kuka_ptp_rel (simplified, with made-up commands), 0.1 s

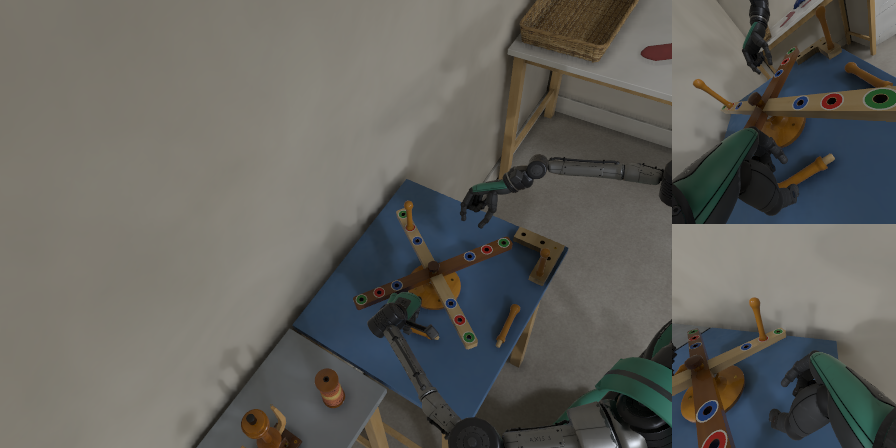R joints 82 30 -81 63 108 -38 15, 663 -34 95, -17 63 -76, 97 25 -1, 21, tips 15 22 124, 15 73 126, 6 43 74, -10 40 66, -21 39 59. L joints 72 56 -68 74 107 -64 -56, 574 287 51, -2 -1 -100, -44 90 0, 19, tips 15 -23 124, 15 -70 126, 6 -43 74, -10 -40 66, -21 -39 60. Torso joints 229. Base. Camera 62 711 1401, 53 -29 -80, -63 -76 -15

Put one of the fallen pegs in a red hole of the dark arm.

R: GRIP(20.4)
L: PTP_REL {A1 -0.71, A2 -0.32, A3 -0.01, A4 -0.49, A5 -0.03, A6 0.58, A7 -0.60}
L: GRIP(13.1)
